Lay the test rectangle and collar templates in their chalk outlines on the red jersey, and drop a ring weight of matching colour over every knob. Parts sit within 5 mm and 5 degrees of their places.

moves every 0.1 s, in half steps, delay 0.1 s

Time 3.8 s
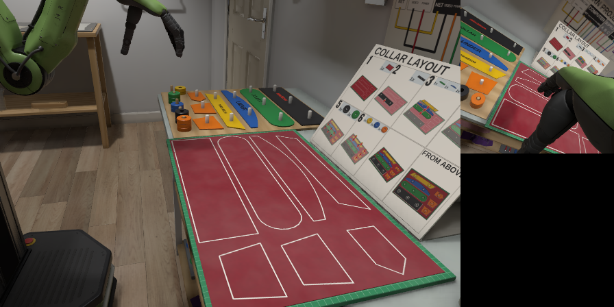C526 R458534447500600500599500515096t515488623i521606624m504606625r487607622e393544433

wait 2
Ri501500500r500489501
Ri502500500m501500500r500458494
Rm502500500r502436467
Rm502500500r503448447
Ri501500500r502476456
Rr501496477
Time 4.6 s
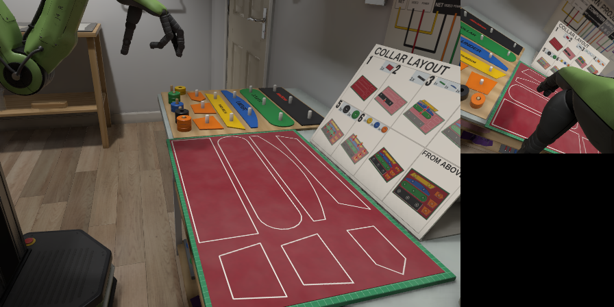C526 R458534447500600500599500515096t515488623i523606624m506606625r489544592e393544433

Rr500499493
Rr500500495
E490501
E464504
E431509
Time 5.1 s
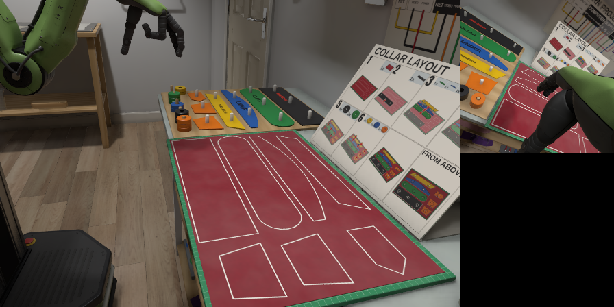C526 R458534447500600500599500515096t515488623i524605624m506606625r490540567e393544433

E403512
E392514
E402512
E431508
hold
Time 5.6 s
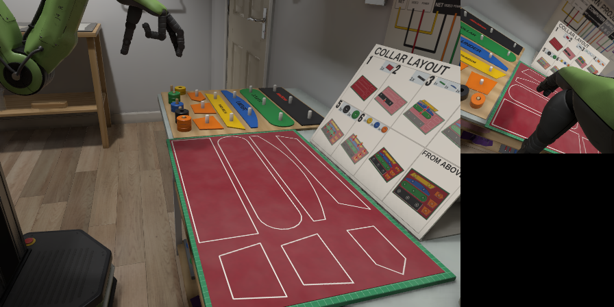C526 R458534447500600500599500515096t515488623i524605624m506606625r490540566e393544433

hold
hold
hold
hold
hold
R515506488498504501500t500502501i500497501m500498500
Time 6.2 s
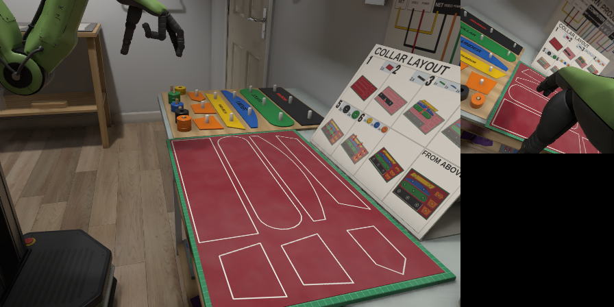C526 R458534447500600500599500515096t515488623i524605624m506606625r490540566e393544433

R532512472494510502500t500510501i500487501m500490500
R554522454493516505500t500511501i500485501m500488500
R568528440491520505500t500514501i500488500m500488500
R572530434493524505500t500512500i500490500m500488500
R571530431494526502500t500512500i500489500m500488500
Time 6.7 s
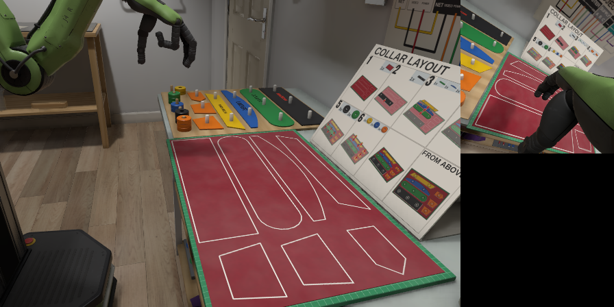C526 R468538438497600495600504504078t515499624i524591626m506595625r490540566e398542425

R570530429494526502500t500512500i500489500m500488500
R570530427494526502500t500512500i500489500m500488500
R569530425496526501500t500511500i500488500m500488500
R566530424498526501500t500509500i500487500m500488500
R563530421499526498500t500509500i500494500m500489500
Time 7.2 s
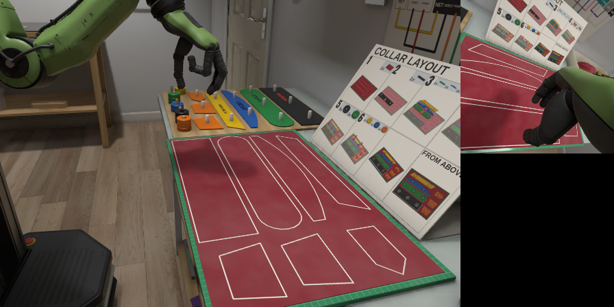C526 R487546419491599492598507480043t515517625i524574626m506576625r490540566e406535414

R563530419501526496500t500508500i500495500m500495500
R563528419502528495500t500504500m500496500
R560528417504528492500t500500499m500499500
R556528419505526490500t500506499i500496499m500495499r500500499
R551526421504524488500t500502500i500500499m500499500
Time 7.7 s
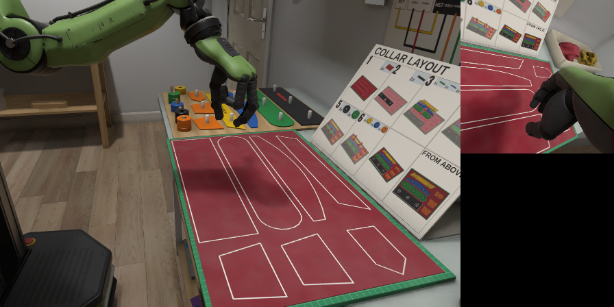C526 R504554398492600496590506457024t515526624i524565626m506566625r490540566e415526406

R537520436504518488500i500501500
R525512455503512490500
R512506479502506493500m500501500r500500501
R504500492
hold
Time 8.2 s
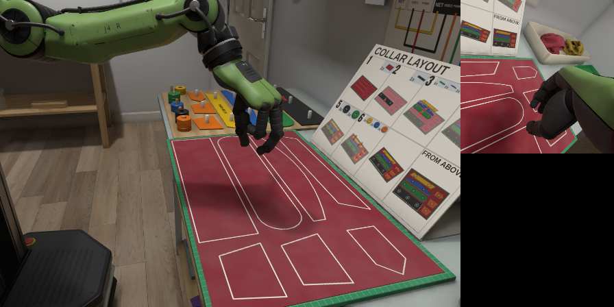C526 R513559384500600500583500444022t515529624i524566626m506565625r490540566e419520402

R497498499500500500500
R498500501
R500502500
R501510502e500510500
R501524502e500526500
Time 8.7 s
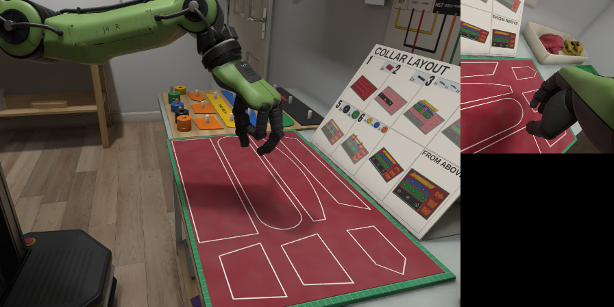C526 R513559384500600500583500444022t515528624i524566626m506565625r490540566e419520402

R500542500e500540500
R500552500e500544500
R500552500e498544501
R500544500e500542500
R500538500e500542500
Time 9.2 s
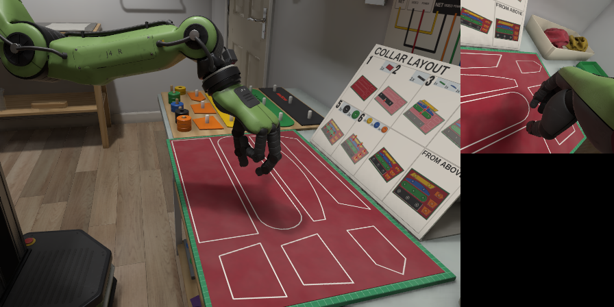C526 R513570384500600500583500444022t515528624i524566626m506565625r490540566e419530402

R501528502e502540499
R500514500e502524499
hold
hold
hold
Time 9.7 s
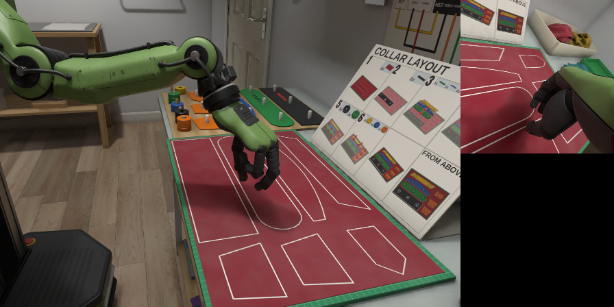C526 R513576384500600500583500444022t515528624i524566626m506565625r490540566e419537402

hold
B500500501
B501500509
B501500524
R501500504 B502500541
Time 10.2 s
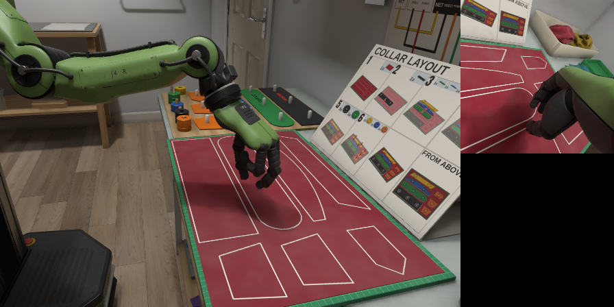C526 R514576386500600500584500445022t515528624i524566626m506565625r490540566e420537402

R502500506 B503500555
B504500564
R500500502 B505500569
B505500569
B504500564
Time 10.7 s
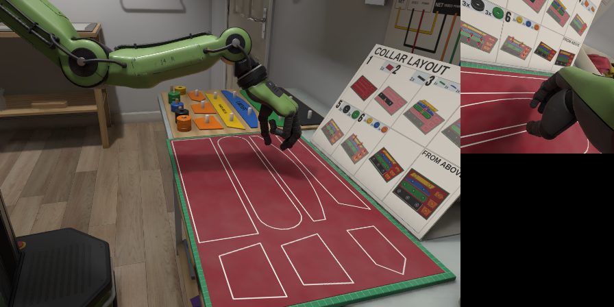C526 R530576429500600500594500465022t515528624i524566626m506565625r490540566e433537422

B503500555
B502500542
R498498498 B502500525
B502500511
R500500496 B510500512
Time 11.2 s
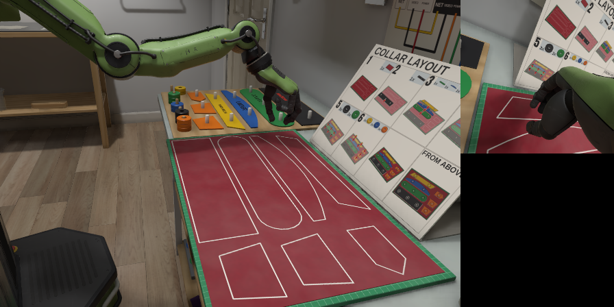C526 R535576461500600500598500480022t515528624i524566626m506565625r490540566e441537441

B523501528
R504504506 B538502547
R507506513 B547502559
R505504509 B552503563
B551503564
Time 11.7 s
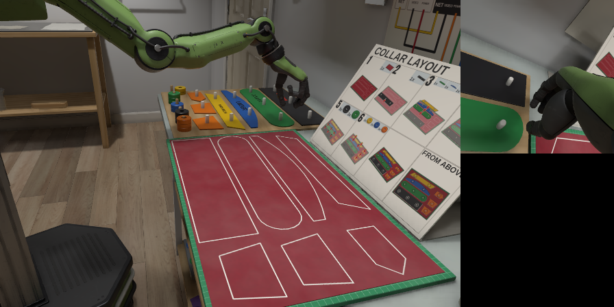C526 R548576499500600500600500495022t515528624i524565626m506565625r490540566e455537462

B546503557
B535502543
B522501526
R498496493
R497494490
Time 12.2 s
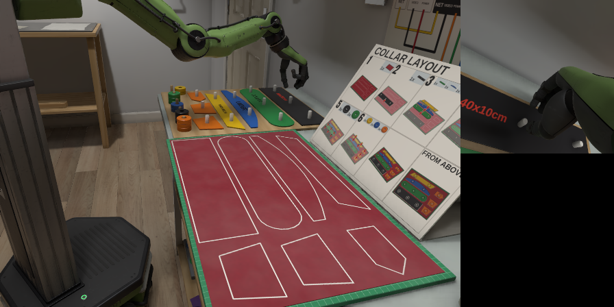C526 R556577545500600499599500511022t515528624i524565626m506565625r490540566e472537497

hold
hold
hold
hold
hold
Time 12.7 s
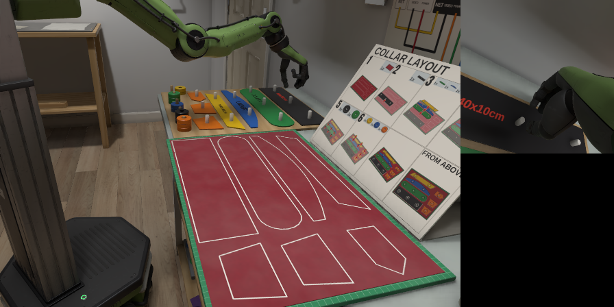C526 R556576544500600500599500511022t515528624i524565626m506565625r490540566e472537496

R499516504500498500500
R502538511500494500500
R503552510500494500500
R501552503500494500500
R498544499
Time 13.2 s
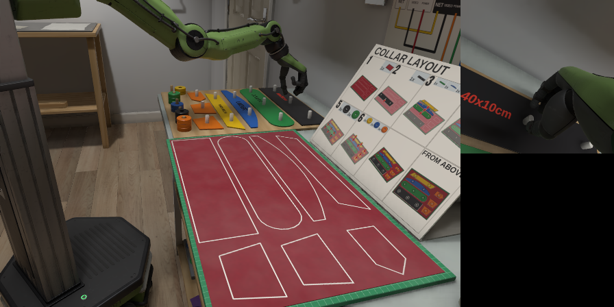C526 R556584545500600500599500514022t515528624i524565626m506565625r490540566e472537498

R498530499
R500514500501498498500
hold
R500500500500500500500
hold
hold
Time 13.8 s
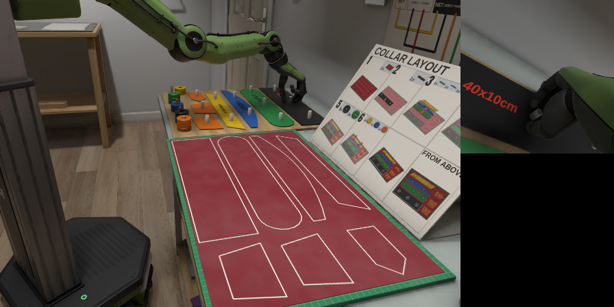C526 R556590545500600500599500516022t515528624i524565626m506565625r490540566e471538498

Rt500505500i500495500m500496500
Ri500494500m500495500
Rt500505500i500494500m500495500
Rt500505500i500494500m500495500
Rt500504500i500494500m500495500
Rt500505500i500494500m500495500
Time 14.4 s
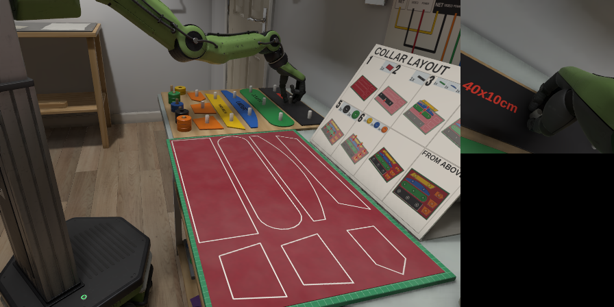C526 R556590545500600500599500516010t515534625i524559626m506560625r490540566e471538498

Rt500505500i500493500m500495500
Rt500503499i499498499m500499499r500500499
Rt500508497i499497498m500497498r500500497
hold
R500498500t501508498i499495499m500495499r500500497
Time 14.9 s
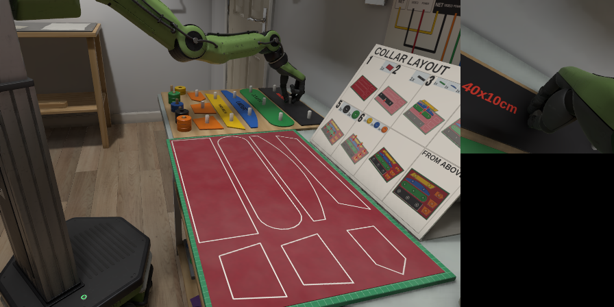C526 R556590545500600500599500516004t515536625i524554626m506557626r490540565e471538498

R500492500i499495499m500495498r500500497
R500486500
R499478502t501508498r500500497
R499470502500502500500
R500460500
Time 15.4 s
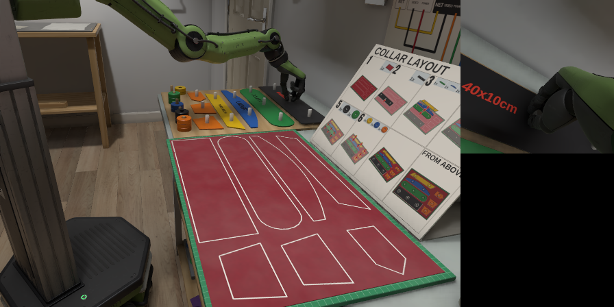C526 R556588545500600500599500516003t515537625i524554626m506556626r490541561e471538498

R500454500499502497500t501509497r500501498
R498452499
R498454499
R499462502r500501499
R499472502
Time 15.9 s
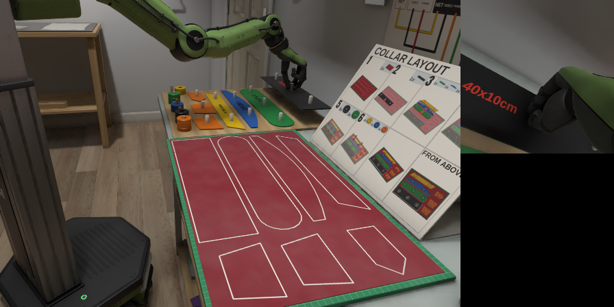C526 R556577545501600499599499515003t515537625i524554626m506556626r490541558e472537497

R500484500500500500500
hold
hold
hold
R492496493501502498500
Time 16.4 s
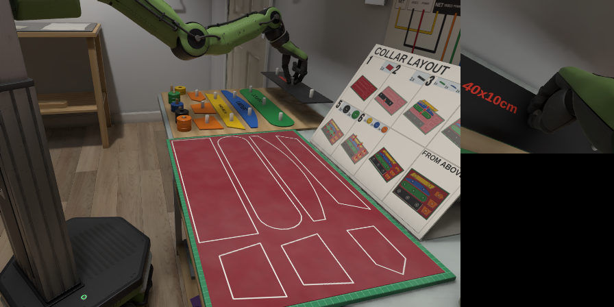C526 R556573545501600499599499514003t515537625i524554626m506556626r490542558e473536497

R486492486502504494500
R479492477503506493500
R475496471504506491500
R476500474502506494500
R481500478501506498500
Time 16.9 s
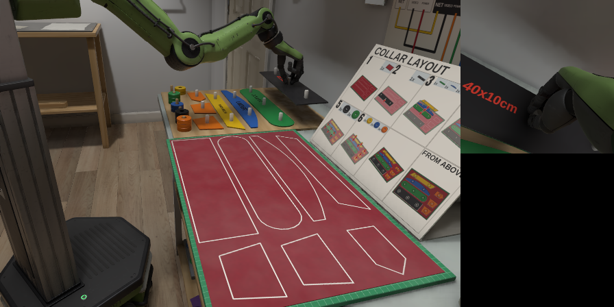C526 R551572540507600501599493510003t515537625i524554626m506556626r490542558e469542490

R487498489
hold
hold
hold
B498500502
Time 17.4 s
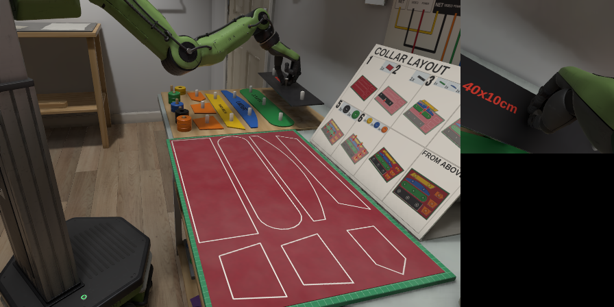C526 R549572537508600501599492508003t515537625i524554626m506556626r490542558e468544486

B491500509
B480500520
B469499534
R494494498 B460498548
R495494502 B452497556
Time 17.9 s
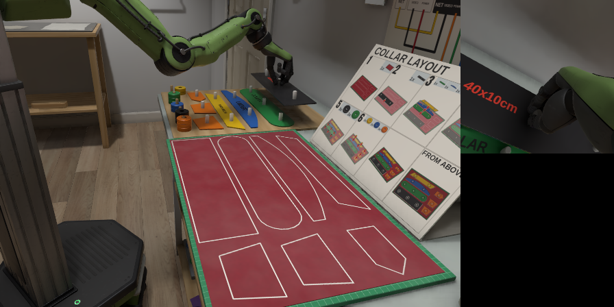C526 R541572539507600502599493513003t516537625i524554626m506556626r490542558e463544484

B445496562
B439495567
B435494570
R498496499 B432494570
B431494569
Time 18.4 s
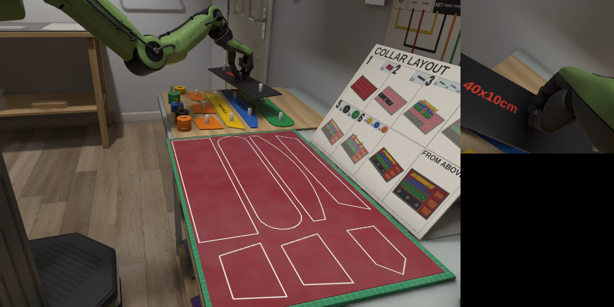C526 R506572553507600503593493536003t516537625i524554626m506556626r490542558e445544481

B431494567
B433494565
B438495559
R500500500 B444495552
B451496545
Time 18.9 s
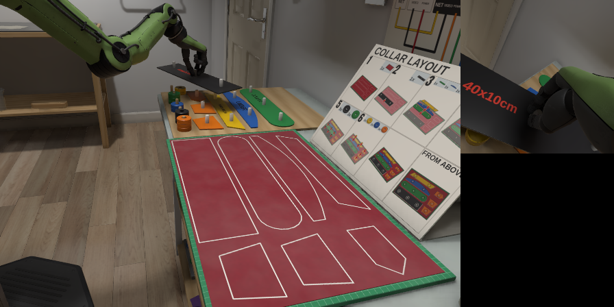C526 R467572556506600505582492557003t516537625i524554626m506556626r490542558e425544472

B458497537
R501500502 B468497527
B478498519
R501502502 B488498508
B494498498
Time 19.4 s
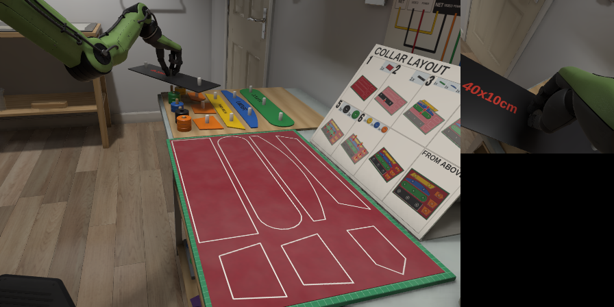C526 R448572553505600506574492567003t516537625i524554626m506556626r490542558e415544464

R501500502 B491498487
B481499474
R501494494 B469499457
B460501439
R502494492 B453502426
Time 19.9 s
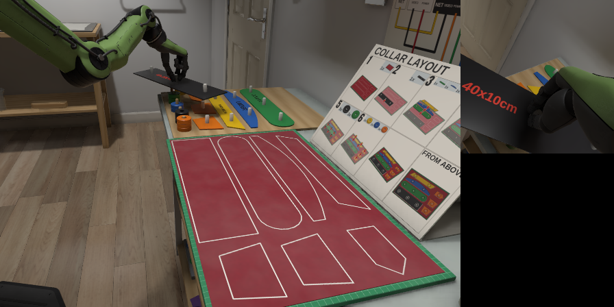C526 R458572535506600505579493561003t516537625i524554626m506556626r490542558e417544451

B448503418
R499498498 B445504415
B444505413
R497496497500502500500 B445505417
B448505424
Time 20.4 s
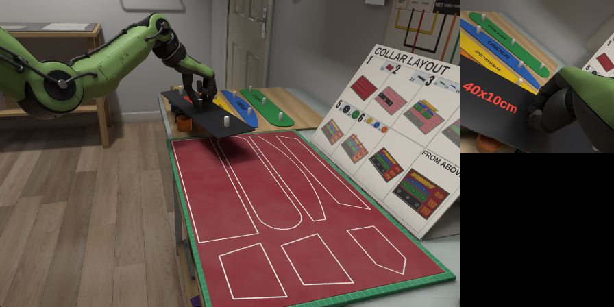C526 R484572467507600503592492537003t516537625i524554626m506556626r490542558e421544399

R498498503500500500500 B454504433
B461504443
B470503457
R500498504 B481503473
B491502489
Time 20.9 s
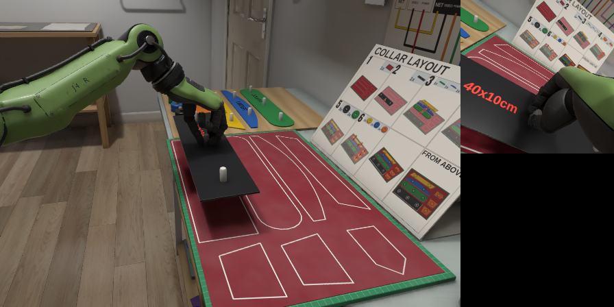C526 R490572413507600502598493517003t516537625i524554626m506556626r490542558e414544356

R500500509
hold
hold
hold
hold
